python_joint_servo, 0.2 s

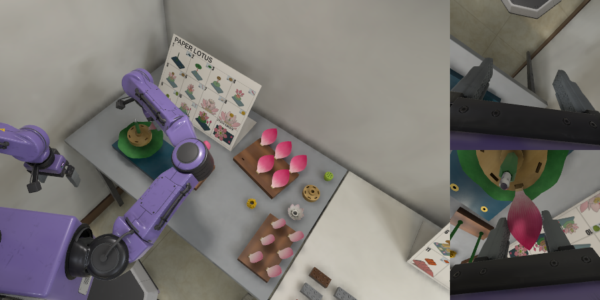R joints 109 37 70 85 -52 -105 140, 585 -221 158, 9 -17 -98, 88 47 0, 51. L joints 158 10 53 128 -16 -58 87, 300 20 179, 0 0 -100, 0 100 0, 94. Torso joints 646. Base. Camera -79 -472 1085, 53 0 -85, 11 -99 7
right.servo_j([1.899, 0.647, 1.226, 1.479, -0.900, -1.831, 2.447])
right.gripper.move(0.051)
left.servo_j([2.754, 0.174, 0.923, 2.236, -0.274, -1.021, 1.511])
left.gripper.move(0.094)
torso.move(0.646)
base.move(0.000, 0.000, 0.000)

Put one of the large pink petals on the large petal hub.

right.servo_j([1.884, 0.648, 1.228, 1.484, -0.919, -1.816, 2.438])
right.gripper.move(0.050)
left.servo_j([2.755, 0.175, 0.924, 2.236, -0.272, -1.023, 1.511])
